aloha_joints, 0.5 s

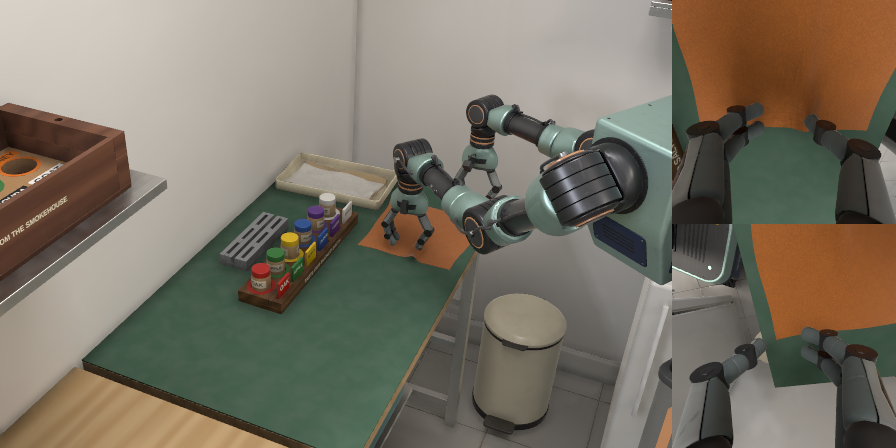R joints 54 -11 37 -4 -94 -16, 645 -111 71, -6 4 -100, 90 43 -3, 38, tips 0 -28 145, 12 27 147, -12 27 147. L joints 42 -12 53 -8 -93 39, 625 120 34, 3 -3 -100, -86 -52 -1, 45, tips 0 32 146, 12 -30 146, -12 -30 147. Torso joints 757. Base. Camera -620 1156 1106, 70 -47 -54, -54 -84 2
[0.730, -0.209, 0.918, -0.132, -1.624, 0.673, 0.35, 0.000, 0.032, 0.146, 0.012, -0.030, 0.146, -0.012, -0.030, 0.147, 0.949, -0.200, 0.640, -0.072, -1.645, -0.283, 0.30, 0.000, -0.028, 0.145, 0.012, 0.027, 0.147, -0.012, 0.027, 0.147, 0.757, 0.000, 0.000, 0.000]

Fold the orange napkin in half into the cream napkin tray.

[0.724, -0.210, 0.898, -0.134, -1.599, 0.676, 0.38, 0.000, 0.033, 0.146, 0.012, -0.032, 0.146, -0.012, -0.032, 0.147, 0.949, -0.200, 0.638, -0.071, -1.644, -0.283, 0.30, 0.000, -0.028, 0.145, 0.012, 0.027, 0.147, -0.012, 0.027, 0.147, 0.757, 0.000, 0.000, 0.000]
